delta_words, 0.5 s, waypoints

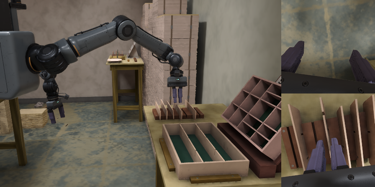R 188 362 1198, 2 95 -31, -100 0 -7, 16. L -523 544 1429, 14 99 -2, -23 1 -97, 94. Base. Camera 1291, 0 26 97, 100 1 0

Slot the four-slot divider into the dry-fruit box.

R down 30 close 16 L right 0 B500500500
